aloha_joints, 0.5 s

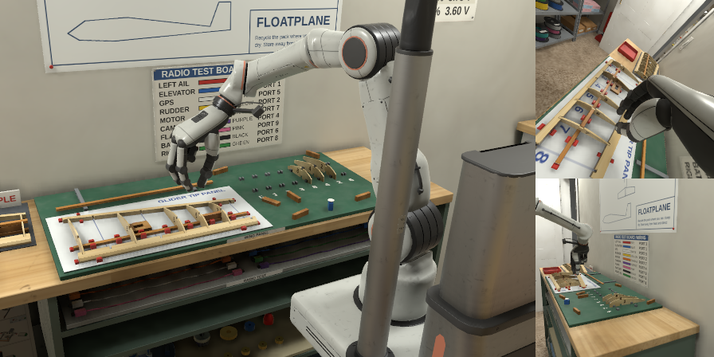R joints -12 16 98 24 76 -118, 551 260 100, -1 6 -100, 0 100 6, 16, tips 21 48 177, 34 85 179, 9 85 178, -14 57 94, -30 55 85. Torso joints 427. Camera -654 720 669, 80 -45 -40, -47 -88 4
[-0.214, 0.278, 1.717, 0.411, 1.320, -2.068, 0.12, 0.021, 0.048, 0.177, 0.034, 0.085, 0.179, 0.009, 0.085, 0.178, -0.014, 0.057, 0.094, -0.030, 0.055, 0.085, 0.427]

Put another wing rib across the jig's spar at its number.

[0.001, 0.339, 1.629, 0.280, 1.519, -2.273, 0.12, 0.021, 0.047, 0.177, 0.034, 0.085, 0.179, 0.009, 0.084, 0.178, -0.014, 0.057, 0.094, -0.029, 0.055, 0.085, 0.427]
